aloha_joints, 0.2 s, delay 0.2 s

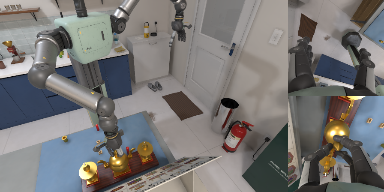R joints 86 33 -108 63 -71 6 -55, 634 -303 204, 0 0 -100, -100 6 0, 26, tips 0 -17 144, 23 2 145, 0 27 147, -23 4 145. L joints -12 137 6 104 -66 41 -149, 456 471 517, 0 0 -100, 0 -100 0, 126, tips 0 76 145, 23 -74 147, 0 -74 147, -23 -74 147. Torso joints 918. Base. Camera 1035 -498 906, -54 56 -63, 74 68 -3
[-0.208, 2.386, 0.097, 1.812, -1.149, 0.718, -2.608, 1.00, 0.000, 0.076, 0.145, 0.023, -0.074, 0.147, 0.000, -0.074, 0.147, -0.023, -0.074, 0.147, 1.506, 0.573, -1.876, 1.091, -1.238, 0.103, -0.963, 0.21, 0.000, -0.017, 0.144, 0.023, 0.002, 0.145, 0.000, 0.027, 0.147, -0.023, 0.004, 0.145, 0.918, 0.000, 0.000, 0.000]

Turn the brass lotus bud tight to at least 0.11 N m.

[-0.208, 2.387, 0.097, 1.810, -1.149, 0.720, -2.610, 1.00, 0.000, 0.076, 0.145, 0.023, -0.074, 0.147, 0.000, -0.074, 0.147, -0.023, -0.074, 0.147, 1.481, 0.585, -1.819, 1.088, -1.270, 0.066, -0.109, 0.09, 0.000, -0.008, 0.141, 0.023, 0.002, 0.146, 0.000, 0.018, 0.145, -0.023, 0.004, 0.145, 0.917, 0.000, 0.000, 0.000]
